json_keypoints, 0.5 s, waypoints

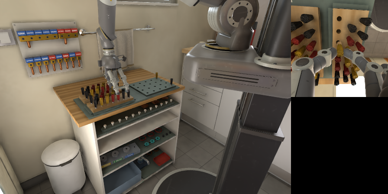R 592 -84 103, -5 3 -100, -88 48 5, 12, tips 0 -17 176, 30 111 168, 0 18 179, -30 111 167. Base. Camera 63 660 485, 36 -82 -45, -91 -40 1
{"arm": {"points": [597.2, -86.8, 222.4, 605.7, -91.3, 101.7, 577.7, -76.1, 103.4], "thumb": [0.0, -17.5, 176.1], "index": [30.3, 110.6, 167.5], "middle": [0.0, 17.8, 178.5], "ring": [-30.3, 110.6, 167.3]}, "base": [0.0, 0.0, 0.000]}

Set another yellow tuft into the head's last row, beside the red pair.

{"arm": {"points": [599.6, -88.1, 213.3, 602.8, -89.8, 92.9, 585.3, -80.2, 94.0], "thumb": [0.0, -13.8, 174.9], "index": [30.3, 110.2, 167.7], "middle": [0.0, 11.9, 175.9], "ring": [-30.3, 110.3, 167.5]}}
